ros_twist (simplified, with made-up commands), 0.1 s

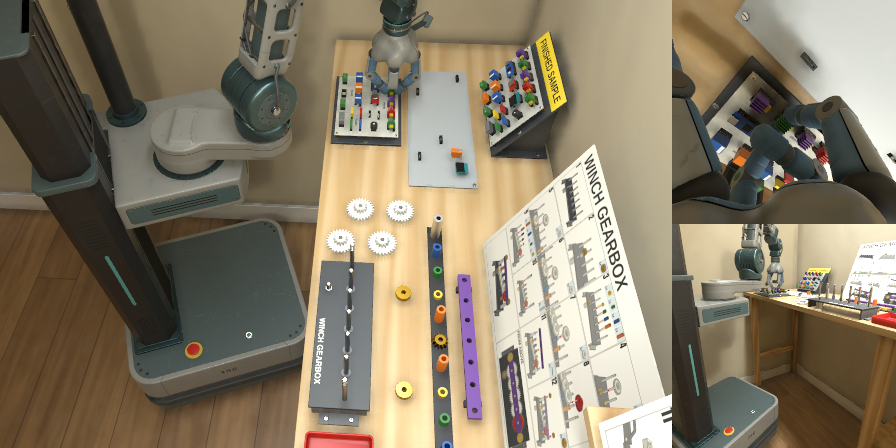R 534 50 837, 1 0 -100, -36 -93 0, 84, tips 0 -126 136, 14 0 155, 0 -23 110, -13 0 155. Base. Camera 113 -912 1725, 17 57 -81, 96 -29 -1

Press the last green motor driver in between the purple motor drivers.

twist: {linear: {x: 0.000, y: -0.001, z: 0.030}, angular: {x: 0.00, y: 0.00, z: 0.00}}
gripper: {position: 0.084}
thumb: {thumb_x: 0.000, thumb_y: 0.000, thumb_z: 0.000}
index: {index_x: 0.000, index_y: 0.000, index_z: 0.000}
middle: {middle_x: 0.000, middle_y: 0.000, middle_z: 0.000}
ring: {ring_x: 0.000, ring_y: 0.000, ring_z: 0.000}
cmd_vel: {linear: {x: 0.000, y: 0.000}, angular: {z: 0.00}}
